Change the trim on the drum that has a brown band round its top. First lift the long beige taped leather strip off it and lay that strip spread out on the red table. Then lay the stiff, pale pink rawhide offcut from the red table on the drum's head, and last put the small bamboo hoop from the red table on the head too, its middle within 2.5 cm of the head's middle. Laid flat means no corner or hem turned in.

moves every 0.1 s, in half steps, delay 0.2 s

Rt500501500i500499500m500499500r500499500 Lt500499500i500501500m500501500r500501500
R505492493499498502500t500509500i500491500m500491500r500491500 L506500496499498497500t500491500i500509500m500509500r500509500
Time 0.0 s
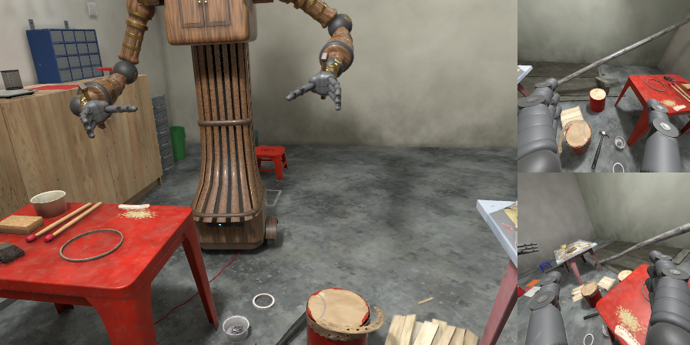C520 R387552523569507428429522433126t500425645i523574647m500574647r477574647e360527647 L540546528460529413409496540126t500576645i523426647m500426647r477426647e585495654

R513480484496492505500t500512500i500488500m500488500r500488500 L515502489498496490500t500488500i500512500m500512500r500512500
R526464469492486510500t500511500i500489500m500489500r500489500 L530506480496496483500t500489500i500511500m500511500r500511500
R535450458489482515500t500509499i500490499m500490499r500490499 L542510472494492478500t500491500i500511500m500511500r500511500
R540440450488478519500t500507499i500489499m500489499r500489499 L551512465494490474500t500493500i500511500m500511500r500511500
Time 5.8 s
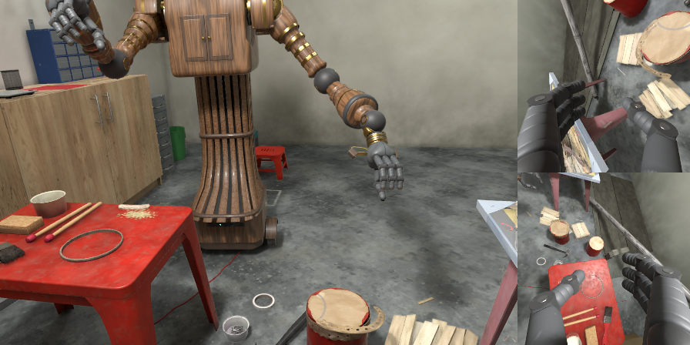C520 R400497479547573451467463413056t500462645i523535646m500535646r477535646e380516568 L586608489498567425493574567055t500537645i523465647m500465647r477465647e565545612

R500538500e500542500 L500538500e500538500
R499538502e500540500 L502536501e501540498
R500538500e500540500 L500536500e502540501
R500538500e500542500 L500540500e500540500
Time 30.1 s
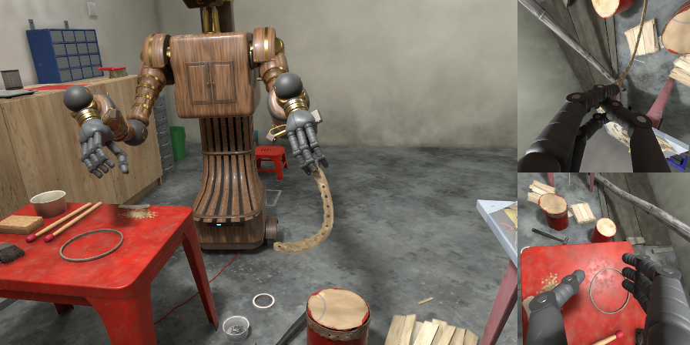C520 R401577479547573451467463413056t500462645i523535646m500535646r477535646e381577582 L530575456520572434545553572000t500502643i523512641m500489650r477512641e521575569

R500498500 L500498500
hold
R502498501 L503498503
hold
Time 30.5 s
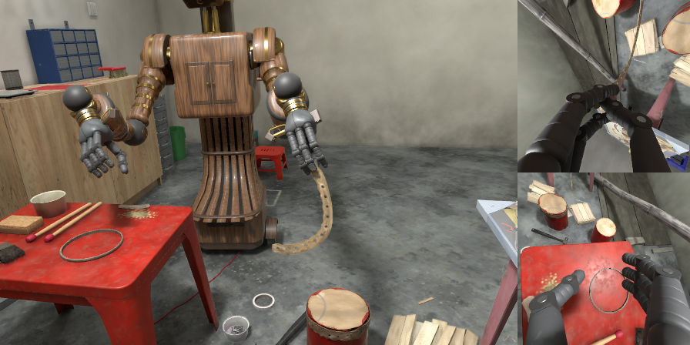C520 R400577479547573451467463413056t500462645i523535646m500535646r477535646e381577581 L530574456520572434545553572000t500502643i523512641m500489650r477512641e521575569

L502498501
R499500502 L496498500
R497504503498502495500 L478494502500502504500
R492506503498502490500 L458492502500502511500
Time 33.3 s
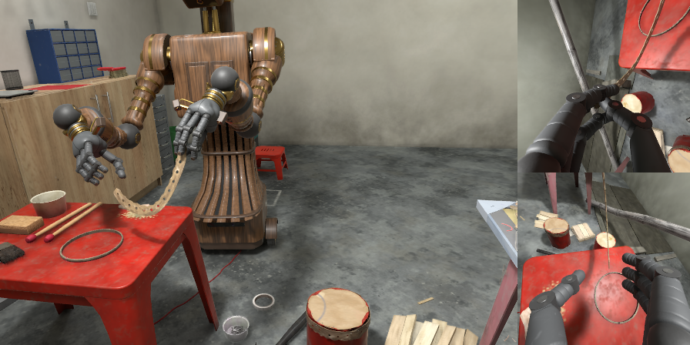C520 R396582481561559447457468415056t500462645i523535646m500535646r477535646e371582589 L454562460459560431506577564000t500502643i523512641m500488650r477512641e488573571

hold
hold
hold
hold
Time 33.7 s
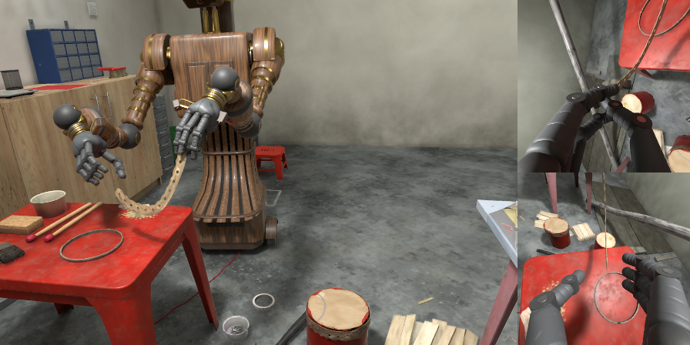C520 R396582481561559447457468415056t500462645i523535646m500535646r477535646e371582589 L454562460459560431506577564000t500502643i523512641m500488650r477512641e488573571

hold
hold
hold
R500498500
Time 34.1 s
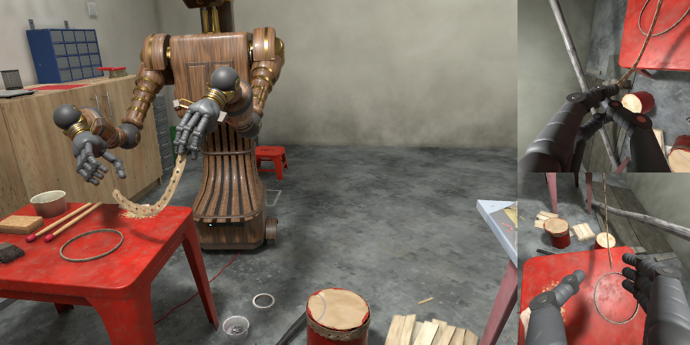C520 R396582481561559447457468415056t500462645i523535646m500535646r477535646e371582589 L454562459459560431506577564000t500502643i523512641m500488650r477512641e488573571

hold
R500500500 L500500500
R503500499 L503500499
L503498499
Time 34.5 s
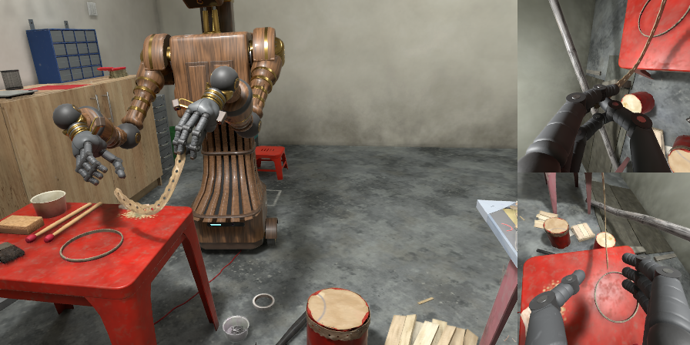C520 R396582481561559447457468415056t500462645i523535646m500535646r477535646e371582590 L453562460459560431507577564000t500502643i523512641m500488650r477512641e487573571

hold
hold
hold
hold
hold
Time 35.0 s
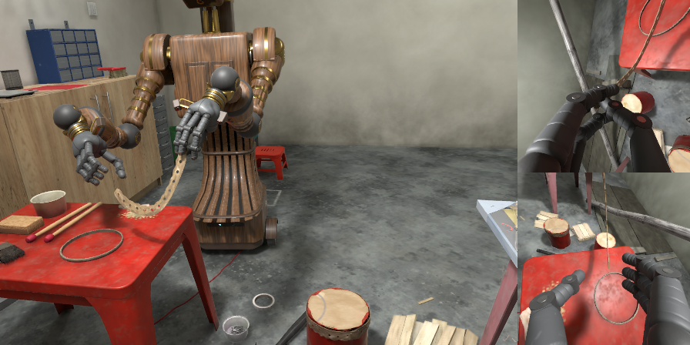C520 R396582481561559447457468415056t500462645i523535646m500535646r477535646e372582589 L454562459459560431506577564000t500502643i523512641m500488650r477512641e488573571

hold
hold
hold
R506512492496502498500t500502500i500499500m500499500r500499500
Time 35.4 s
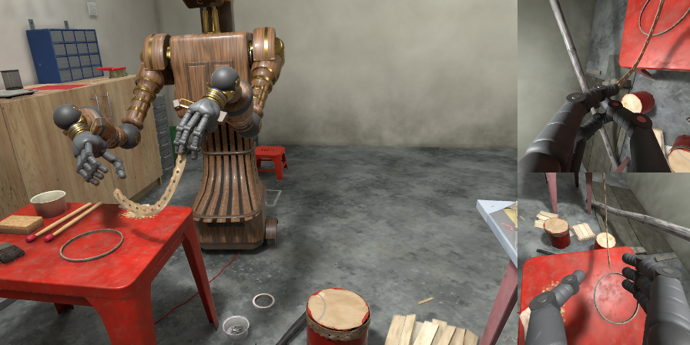C520 R397582481561559447457468415056t500462645i523535646m500535646r477535646e372582589 L454562459459560431506577564000t500502643i523512641m500488650r477512641e488573571

R512526481493504497500t500505500i500495500m500495500r500495500
R517532475493504497500
R521532474492502499500t500505500i500495500m500495500r500495500 L500500500
R523528475t500505500i500495500m500495500r500495500
R522522479t500506499i500497500m500497500r500497500
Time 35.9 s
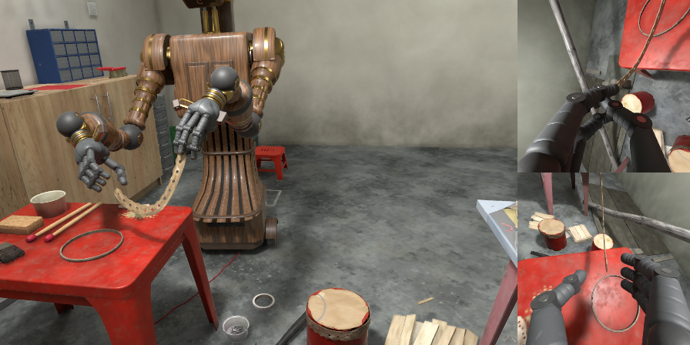C520 R399586477561556444455466417050t500465645i523532646m500532646r477532646e374583590 L453562460459560431506577564000t500502643i523512641m500488650r477512641e487573571

R521516481t500503500i500498500m500498500r500498500
R518514483t500507499i500497500m500497500r500497500
R511508489t500501500i500499500m500499500r500499500
R503502497t500499500
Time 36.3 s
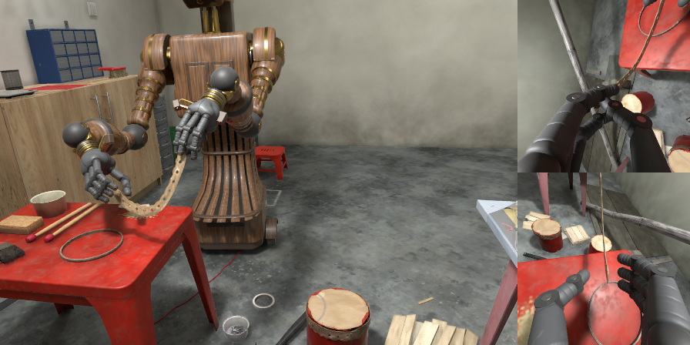C520 R403592472561554442455464418041t500470645i523528646m500528646r477528646e379583588 L453562460459560431506577564000t500502643i523512641m500488650r477512641e487573571

Ri500501500m500501500r500501500
Rt500504500i500496500m500496500r500496500
Rt500504500
Ri500495500m500495500r500495500
